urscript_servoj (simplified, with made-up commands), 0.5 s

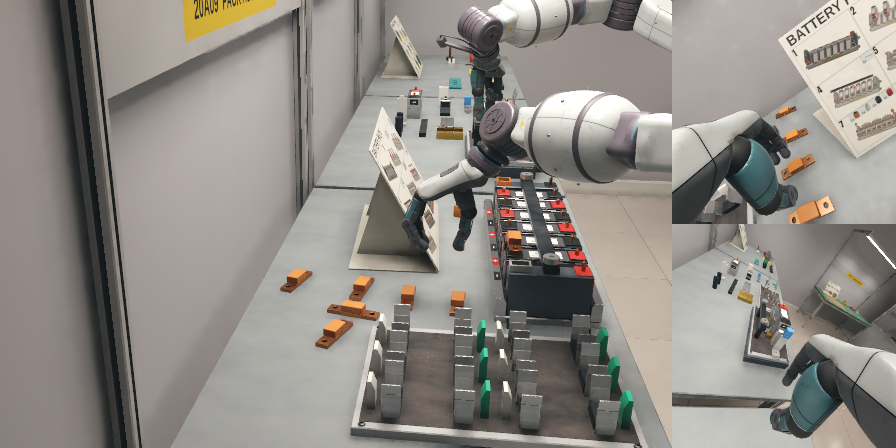R joints 152 49 -121 93 -88 115 -31, 719 -430 226, 0 0 -100, -42 -91 0, 25, tips 21 26 153, 22 89 154, 8 54 93. L joints 133 49 -107 103 65 -60 61, 820 202 111, -1 0 -100, -100 3 1, 44, tips 21 -26 153, 33 -90 154, 9 -90 154. Torso joints 396. Base. Camera 829 1589 660, 13 -93 -35, -99 -14 0
right: servoj([2.6488, 0.8578, -2.1183, 1.6218, -1.5443, 2.0114, -0.5416])
right: rq_move(202)
right: set_thumb([0.021, 0.026, 0.153])
right: set_index([0.022, 0.089, 0.154])
right: set_middle([0.008, 0.054, 0.093])
left: servoj([2.3231, 0.8587, -1.8623, 1.8007, 1.1375, -1.0546, 1.0664])
left: rq_move(161)
left: set_thumb([0.021, -0.026, 0.153])
left: set_index([0.033, -0.090, 0.154])
left: set_middle([0.009, -0.090, 0.154])
set_torso([0.396])
set_base([0.000, 0.000, 0.0000])

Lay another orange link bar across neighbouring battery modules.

right: servoj([2.6444, 0.8616, -2.1092, 1.6230, -1.5477, 2.0160, -0.5416])
right: set_middle([0.009, 0.055, 0.092])
left: servoj([2.2287, 0.8056, -1.8728, 1.6155, 1.1205, -0.9289, 0.9770])
set_base([0.000, 0.000, -0.0001])
